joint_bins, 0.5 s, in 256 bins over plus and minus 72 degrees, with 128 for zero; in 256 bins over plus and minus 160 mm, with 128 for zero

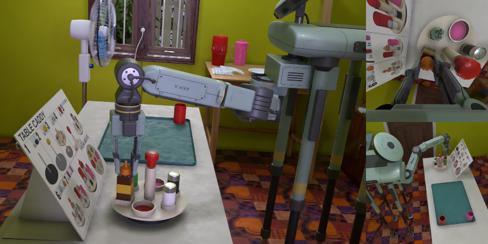R joints -75 106 85 62 78 101 88, 687 427 943, 0 0 -100, -97 -23 0, 28. Torso joints 592. Base. Camera 606 1415 1401, -6 -95 -31, -100 4 7

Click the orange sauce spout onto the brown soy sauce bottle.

128 126 129 130 129 126 127 0 128 128 128 128
